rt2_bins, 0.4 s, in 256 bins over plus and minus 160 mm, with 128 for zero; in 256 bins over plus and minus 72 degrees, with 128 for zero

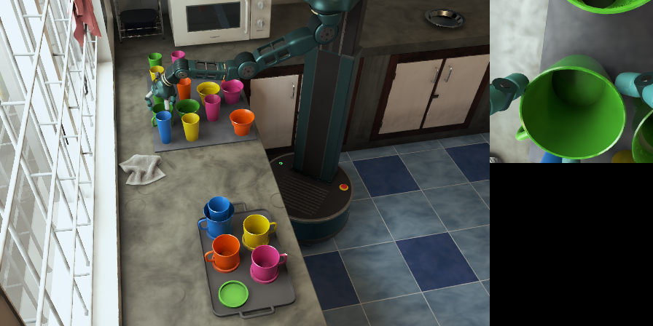R 496 -530 89, 5 -13 -99, -37 92 -14, 87, tips 0 -51 152, 45 26 152, -45 26 153. Base. Camera 1793 570 1375, -64 -34 -69, -48 88 1

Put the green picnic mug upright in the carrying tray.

0 128 128 128 128 128 128 138 128 134 127 120 124 127 136 124 127 128 128 128
